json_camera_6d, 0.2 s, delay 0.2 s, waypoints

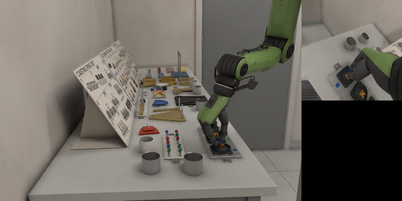R 205 118 821, 29 88 37, -89 39 -22, 1, tips 14 35 124, 16 58 126, 7 44 65, -10 42 58. Base. Camera 406, -4 -96 -28
{"arm": {"position": [0.205, 0.118, 0.821], "rotation": [0.337, 0.262, -0.904, -0.894, 0.390, -0.221], "gripper": 0.001, "thumb": [0.014, 0.035, 0.124], "index": [0.016, 0.058, 0.126], "middle": [0.007, 0.044, 0.065], "ring": [-0.010, 0.042, 0.058]}, "base": [0.000, 0.000, 0.000]}

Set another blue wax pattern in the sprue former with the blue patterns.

{"arm": {"position": [0.205, 0.119, 0.822], "rotation": [0.328, 0.264, -0.907, -0.898, 0.386, -0.212], "gripper": 0.007, "thumb": [0.015, 0.032, 0.124], "index": [0.015, 0.063, 0.126], "middle": [0.007, 0.043, 0.069], "ring": [-0.010, 0.041, 0.062]}, "base": [0.000, 0.000, -0.001]}
